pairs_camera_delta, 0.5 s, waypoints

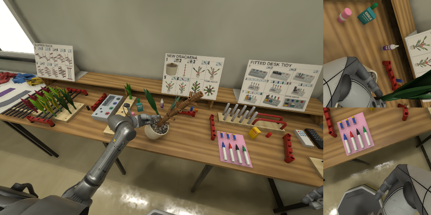R 435 276 354, -81 53 25, 47 33 82, 14, tips 15 29 134, 16 72 136, 7 47 80, -11 44 71. L -24 53 712, 97 -10 22, 21 -11 -97, 1, tips 16 -37 134, 18 -59 135, 7 -49 68, -11 -47 60. Base. Camera 714, 0 -73 -68

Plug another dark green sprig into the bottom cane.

R: position x=+0 y=+0 z=+0 grip=+1 thumb thumb_x=+0 thumb_y=+0 thumb_z=+0 index index_x=+1 index_y=+0 index_z=+0 middle middle_x=+0 middle_y=+0 middle_z=+0 ring ring_x=+0 ring_y=+0 ring_z=+0 | L: position x=-48 y=+3 z=+21 rotation rx=-4.0 ry=+7.8 rz=-8.4 grip=-1 thumb thumb_x=+5 thumb_y=-14 thumb_z=-4 index index_x=+1 index_y=+6 index_z=-2 middle middle_x=+0 middle_y=+0 middle_z=+0 ring ring_x=+0 ring_y=+0 ring_z=+0 | base forward=+0 left=+0 turn_left=+0.0
